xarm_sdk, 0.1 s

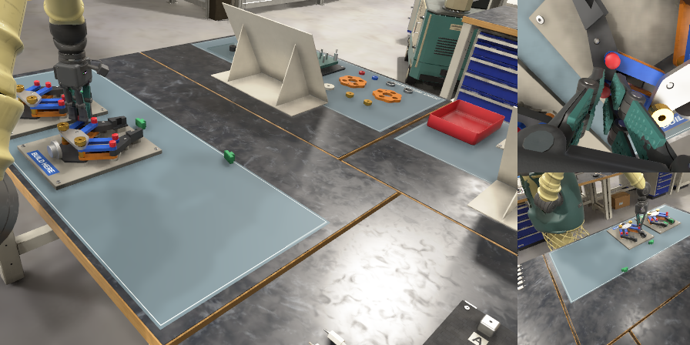R 723 -68 74, 1 0 -100, -100 5 -1, 11. Base. Camera -342 -632 648, 84 5 -54, 12 -99 9
arm.set_servo_cartesian([722.8, -68.3, 74.1, -179.6, 0.0, -92.9])
arm.set_gripper_position(85)
base.move(0.0, 0.0, 0.0)

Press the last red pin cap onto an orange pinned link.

arm.set_servo_cartesian([722.9, -68.5, 68.9, -179.6, 0.0, -92.9])
arm.set_gripper_position(0)
